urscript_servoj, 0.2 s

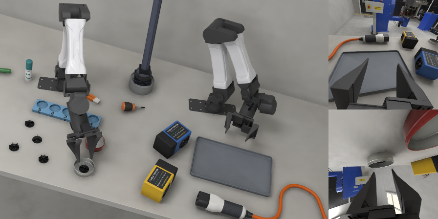R joints 12 0 135 -5 77 -11, 439 -188 49, 68 37 -63, -48 88 0, 43. L joints -58 -25 167 14 21 110, 291 345 107, 87 -37 -33, -41 -91 -8, 75. Camera 1577 -214 1467, -70 15 -70, 0 98 20
servoj([0.2122, 0.0036, 2.3550, -0.0893, 1.3489, -0.1843]) # right
rq_move(108) # right
servoj([-1.0204, -0.4433, 2.9151, 0.2511, 0.3638, 1.9261]) # left
rq_move(0) # left

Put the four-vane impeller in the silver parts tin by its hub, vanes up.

servoj([0.1836, -0.1325, 2.3560, 0.0193, 1.3167, -0.1992]) # right
rq_move(50) # right
